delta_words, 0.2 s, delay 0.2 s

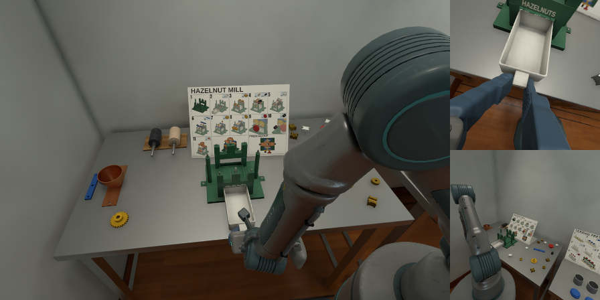R 55 675 365, -7 79 61, 99 0 11, 23. Base. Camera 713, -1 67 74, 100 2 0

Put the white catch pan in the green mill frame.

R left 2 down 1 away 12 tipaway 0 close 23 B500500500
